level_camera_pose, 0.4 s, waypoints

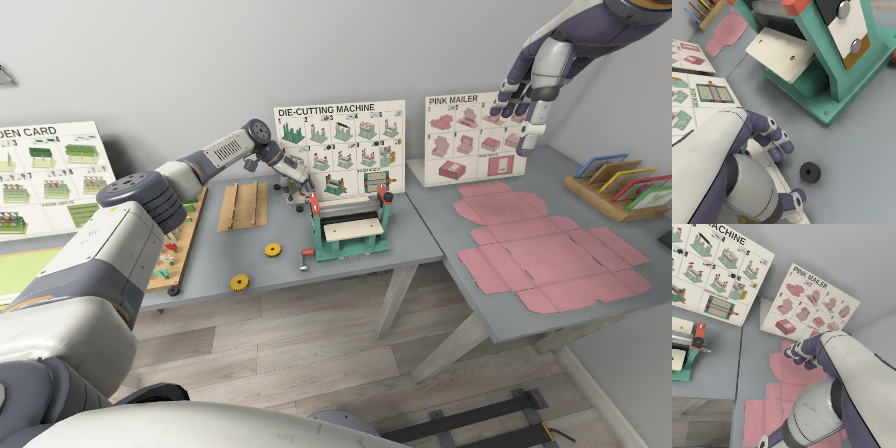R 232 133 308, 0 100 0, 23 0 97, 96, tips 15 -12 123, 21 106 124, 4 106 125, -13 107 122, -28 104 102. L -120 489 582, 0 100 0, -100 0 9, 38, tips 15 -20 124, 24 -74 125, 6 -73 125, -10 -40 66, -22 -39 60. Base. Camera 538, 0 72 69, 100 0 0
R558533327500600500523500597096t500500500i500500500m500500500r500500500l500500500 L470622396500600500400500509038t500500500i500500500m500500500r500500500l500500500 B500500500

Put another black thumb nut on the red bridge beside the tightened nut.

L470630393499600501400499509027t500494500i500506500m500507500r500500499
